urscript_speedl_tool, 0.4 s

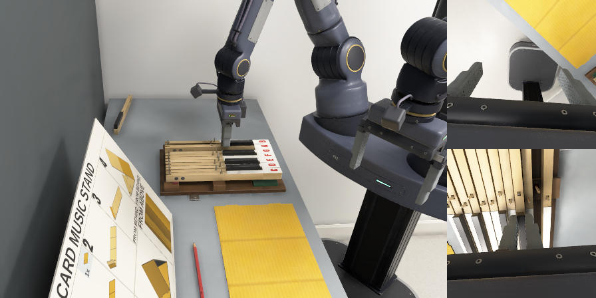R 49 585 955, 0 100 0, -14 0 99, 10. L 303 387 545, 0 100 0, -68 0 73, 110. Base. Camera 1444, 4 54 84, 100 -7 0

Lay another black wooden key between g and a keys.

speedl(in_tool([0.000, 0.000, 0.030, 0.00, -0.01, 0.00]), a=5) # right
rq_move(197) # right
speedl(in_tool([0.000, 0.000, 0.000, 0.00, 0.00, 0.00]), a=5) # left
rq_move(0) # left
set_base([0.000, 0.000, 0.000])
